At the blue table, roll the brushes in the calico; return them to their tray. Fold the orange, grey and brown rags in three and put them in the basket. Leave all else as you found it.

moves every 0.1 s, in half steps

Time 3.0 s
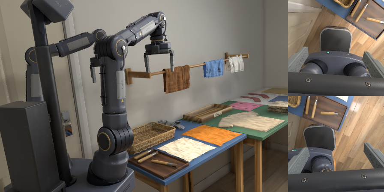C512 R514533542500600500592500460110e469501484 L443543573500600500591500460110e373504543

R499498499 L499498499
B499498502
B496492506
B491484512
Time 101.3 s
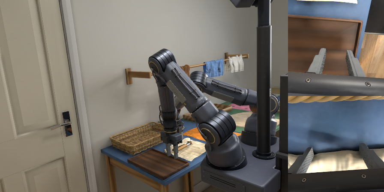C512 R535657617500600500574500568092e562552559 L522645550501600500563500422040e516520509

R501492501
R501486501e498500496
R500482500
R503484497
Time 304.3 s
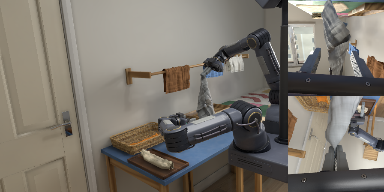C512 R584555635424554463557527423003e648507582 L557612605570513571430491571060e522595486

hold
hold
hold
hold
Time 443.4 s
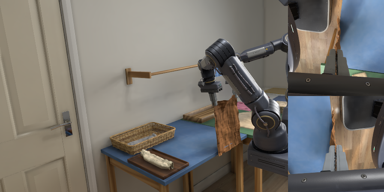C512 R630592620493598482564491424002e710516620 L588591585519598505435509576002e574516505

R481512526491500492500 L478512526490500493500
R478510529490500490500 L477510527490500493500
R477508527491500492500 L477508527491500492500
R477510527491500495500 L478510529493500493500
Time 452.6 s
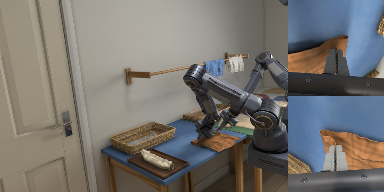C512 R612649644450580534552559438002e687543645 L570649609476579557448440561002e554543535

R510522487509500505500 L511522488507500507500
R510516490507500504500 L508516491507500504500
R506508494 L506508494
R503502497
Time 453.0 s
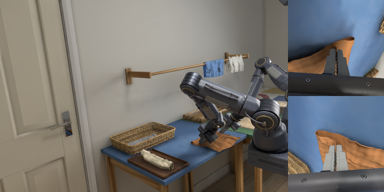C512 R613653642447576538550564441002e688550649 L572653607473575560450436558002e550550535

hold
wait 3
R500498500
L500500500
hold
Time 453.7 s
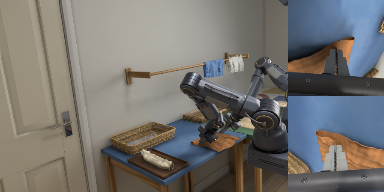C512 R613653642447576538550564441002e688550649 L572653607473575560450436558002e550550536

hold
hold
R501502499501500501500 L501500499501500501500
R503504497503500503500 L503502500503500503500
R504506496504500504500 L504504498504500504500
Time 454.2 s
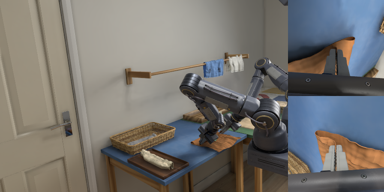C512 R613654642446575538549565442002e688552649 L572653607472574561451435558002e550551536

R504504496 L503504497
hold
R501500499501500501500
hold
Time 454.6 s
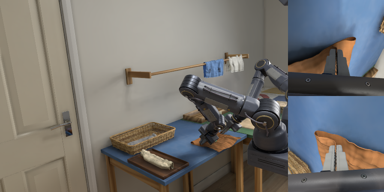C512 R614654642446574540548566443002e688554650 L572654607472573562452434557002e549553536

R501498499
R501498499500500500512 L500498500501500501512
hold
hold
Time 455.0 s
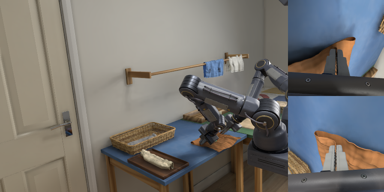C512 R614654642446574539548566443002e688554650 L572654607471573562452433557007e549553536

R501498499
hold
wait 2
L503498497
R503498497 L504498496
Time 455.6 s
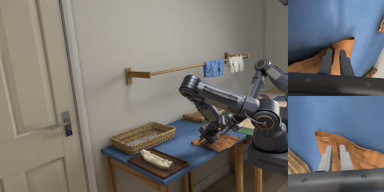C512 R614654642446574540548566443014e688554650 L572654607471573562452433557014e549553536

R510494490 L507496490
R515492484 L511492483
R521488478 L518488476
R523486473 L522486471
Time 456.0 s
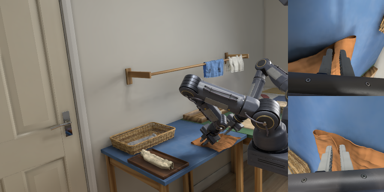C512 R616653639446574539548566443014e690553650 L574652604471573562452433557014e549552535

R522486474 L522488474
R518490478 L518488478
R512494487 L511492486
hold
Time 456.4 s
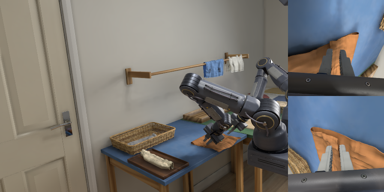C512 R620651635445574540548566443014e691551650 L578650600471573562452433557014e549551535

R501498499
hold
B499500500
B491500500
B476500500
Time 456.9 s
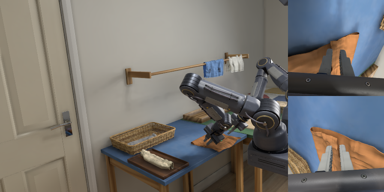C512 R621651634446574539548566442014e691551649 L578651599471573562452433557014e550551534

B460500500
B450500500
B448500500
B455500500
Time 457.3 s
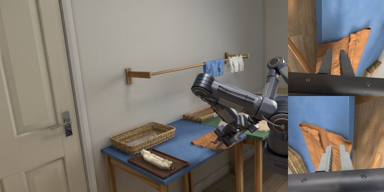C512 R633650619445574540548566443014e703551634 L591650584471573562452433556014e562551519

B467500500
B485500500
hold
hold
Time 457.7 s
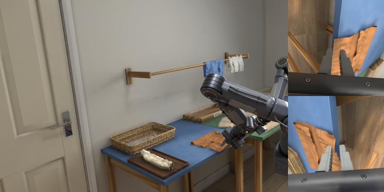C512 R639651613445574540548566443014e709551628 L596650578471573562452433557014e568551513

hold
hold
hold
hold
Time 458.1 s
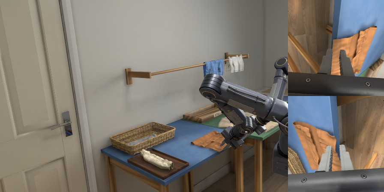C512 R638651613446574540548566443014e709551628 L596650578471573562452433557014e568551513

hold
R503502500506500506522 L501502496506500506522
R504504498514500511500 L503504494514500511500
R507506498519500515500 L503506494519500515500
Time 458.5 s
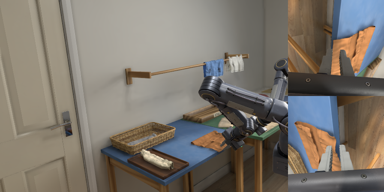C512 R639651613444572541547569444014e709555630 L596651578470571564454430555014e566555514

R507504498522500518500 L503504494522500518500
R507506498522500518500 L503504494522500518500
R504506498523500519500 L503506494522500518500
R503506503522500518500 L501506499522500518500
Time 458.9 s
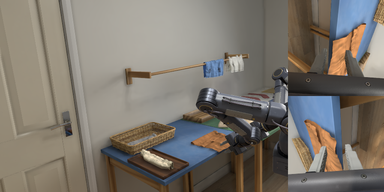C512 R640653613435555552536583457036e708570634 L596652577461554574464417542036e563568517

R502508504520500517500 L500508500522498518500
R497510506520500517500 L497510503520498517500
R496510507520500517500 L494510506520500517500
R496508507517500514500 L494510506517500514500
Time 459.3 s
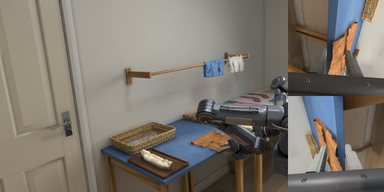C512 R639655615429539559525592470036e707583635 L596654578455538581475408529036e563582521

R499506504514500511500 L496508504514500511500
R499504501
hold
hold
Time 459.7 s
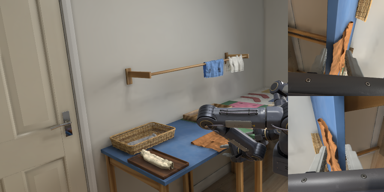C512 R639656615427531561521595476036e706588635 L595655579453530583480405523036e564587523

hold
R497500503 L499502504
R492502506 L493506510
R487504510 L492508514
R486504509 L492508514
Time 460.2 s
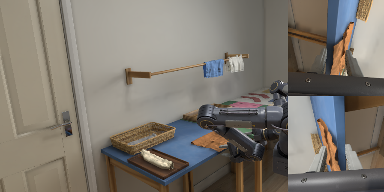C512 R637657617427532561521595476036e705588635 L594656580453530583480405523036e564587523

R486504512 L490508516
R485504510 L490506516
R487504510 L492504514
R492502506 L493502510
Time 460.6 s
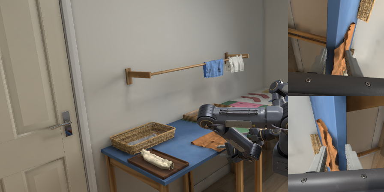C512 R634658619427531561521595476036e704587635 L592658584453530583480405523036e564587523

R497502503 L496500504
R499500501 L499498501
hold
hold
R501498499501500501495 L501498499501500501495
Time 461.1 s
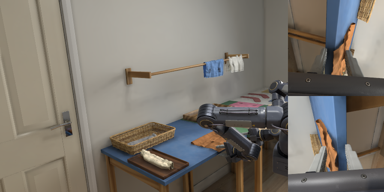C512 R633658620427532561521595476036e704587635 L591658585453530583479405523036e564586523

R500496500 L500498500
L500496500500500500500
R500496500500500500495 L500496500500500500495
hold
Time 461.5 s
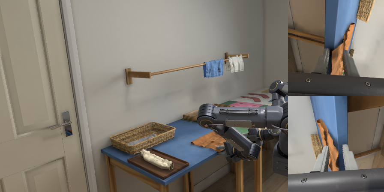C512 R633658620427531561520595476026e704587635 L591658585453530583480405523026e564586523

R500498500500500500495 L501498499500500500495
hold
R501498499500500500495 L500498497500500500495
hold
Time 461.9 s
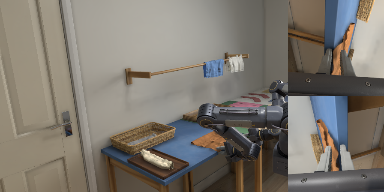C512 R633658620427531561520595476016e704587635 L591658585453530583480405523016e564586523

R501498499500500500495 L501498499500500500495
hold
R500498500500500500497 L500498500500500500497
hold
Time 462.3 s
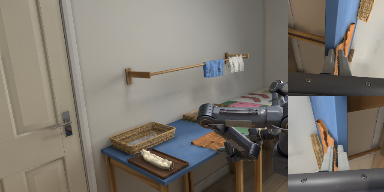C512 R633658620427531561521595476007e704587635 L591658585453530583480405523007e564586523

R500498500500500500497 L500498500501500501497
hold
hold
R500492500497500497500 L500490500497500497500
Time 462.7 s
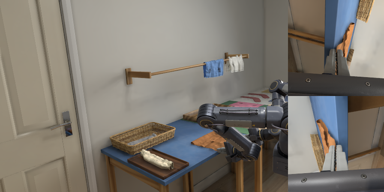C512 R633657620427532561521595476002e704586635 L591658585453530583480405523002e564586523

R500482500494500494500 L500480500494500494500
R499476501491500492500 L500476500491500492500
R499476501487500490500 L501476499486500489500
R497478503483500486500 L499476501481500485500
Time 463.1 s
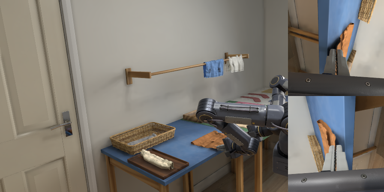C512 R633654621429539559526592470002e706578634 L591654585455538581475408529002e563577521

R496480504477500481500 L496478504477502481500
R493480507473500477500 L493480507473502477500
R493482507470500474500 L492482509468500475500
R493484507470500474500 L493484507468500475500
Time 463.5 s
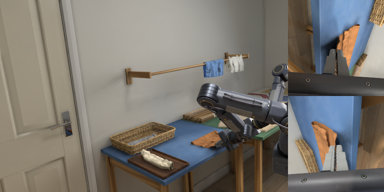C512 R632650622437560550539580454002e708559631 L589650587463558572461420545002e566559516

R495486509470500477500 L496486507470500477500
R497488506470500477500 L494490506473500477500
R497490506471500475500 L494490506473500477500
R496490504473500477500 L494492503470500477500
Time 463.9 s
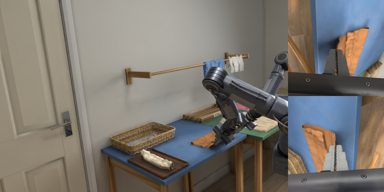C512 R630648624449578536552561440002e706541622 L588648588474577558449438560002e573542514

R497492503474500478500 L497492503471500478500
R500494500478500482500 L500494503478500482500
R496492502483502489500 L500492503486500486500e564454534
R499496504487502490500e465476467 L497496500488498489500e550470529
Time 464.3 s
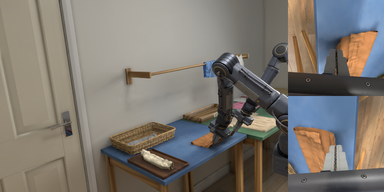C512 R629646625460589523558544431002e696528610 L587646589485588545443455569002e586529520

R500496503490502490500e481492485 L499496501490498490500
R499498501487500488500e513516521 L497498503486498489500
R496498502478500482500 L497496503478500485500
R499498501473500479500 L499498501474500478500
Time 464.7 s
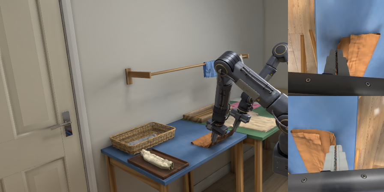C512 R628646626468594514561532427002e698531613 L586645591492593536439467572002e585530520

R497496500473500479500 L501498501473502477500
R497494500477498481500 L501496501477502481500
R499496499481498485500 L499494501484500485500e482528505
R501498499489500492500 L500496500490500490500
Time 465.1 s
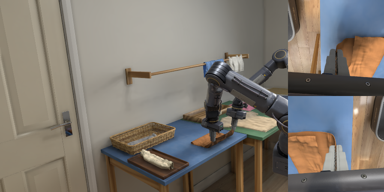C512 R628645627481598497564510424002e701539620 L586645591506598520436488576002e576539517

R501498499
L501498499499500499500
R500498500500500500500
hold
